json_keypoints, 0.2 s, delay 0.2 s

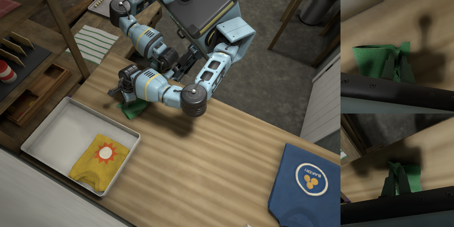R 341 92 35, 11 -27 -96, -31 90 -30, 8. L 554 134 20, 25 0 -97, -12 -99 -3, 13. Base. Camera 701 698 991, -28 -37 -89, -84 54 4
{"right": {"points": [327.9, 125.4, 149.7, 345.5, 79.8, 39.2, 336.7, 105.1, 30.9]}, "left": {"points": [524.0, 133.8, 136.3, 551.5, 117.2, 19.6, 555.5, 150.1, 20.5]}, "base": [0.0, 0.0, 0.000]}

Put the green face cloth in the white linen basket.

{"right": {"points": [328.0, 125.6, 149.6, 345.0, 81.4, 38.7, 337.3, 103.6, 31.4]}, "left": {"points": [524.8, 134.8, 142.7, 552.2, 120.8, 25.9, 555.2, 147.3, 26.5]}, "base": [0.0, 0.1, 0.000]}
